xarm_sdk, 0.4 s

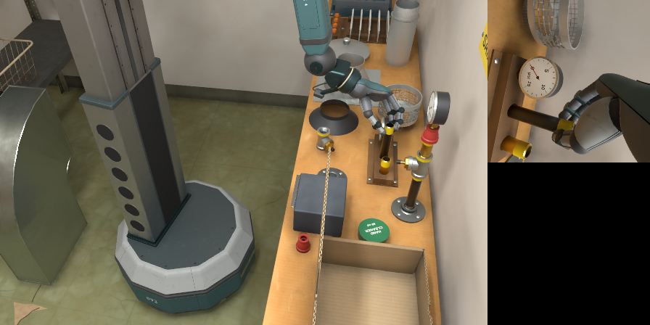R 694 3 117, 56 -51 -65, 67 74 0, 15, tips 15 31 124, 21 61 126, 4 61 125. Base. Camera 757 -920 862, -32 64 -70, 91 40 -5
arm.set_servo_cartesian([694.2, 3.3, 117.5, -180.0, 49.7, 137.8])
arm.set_gripper_position(129)
arm.move_thumb(15.4, 31.3, 124.2)
arm.move_index(20.9, 61.2, 125.7)
arm.move_middle(3.8, 60.6, 125.4)
base.move(0.0, 0.0, 0.0)

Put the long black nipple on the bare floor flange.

arm.set_servo_cartesian([693.8, 2.5, 134.3, -180.0, 49.6, 137.8])
arm.set_gripper_position(1)
arm.move_thumb(17.1, 48.8, 118.9)
arm.move_index(19.9, 49.2, 121.7)
arm.move_middle(4.1, 54.7, 122.8)
